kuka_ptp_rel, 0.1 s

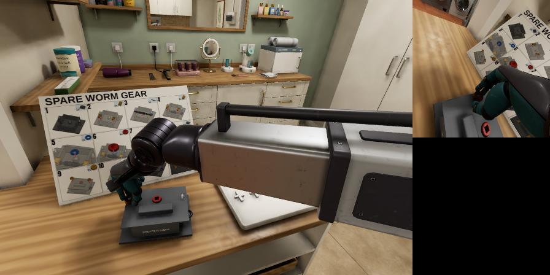R joints -69 82 139 -11 -46 19, 321 675 908, 0 0 -100, 57 82 0, 22, tips 15 27 122, 24 64 123, 6 63 124, -8 31 78, -18 32 70. Torso joints 696. Base. Camera -37 476 1297, 87 3 -50, 6 -100 4

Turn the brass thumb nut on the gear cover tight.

PTP_REL {A1 -1.24, A2 0.01, A3 3.9, A4 -5.72, A5 -2.77, A6 10.59}
GRIP(19.5)
SET_thumb({thumb_x -0.1, thumb_y 1.6, thumb_z -0.3})
SET_index({index_x -0.4, index_y 0.9, index_z 0.1})
SET_middle({middle_x -1.0, middle_y -1.7, middle_z -0.6})
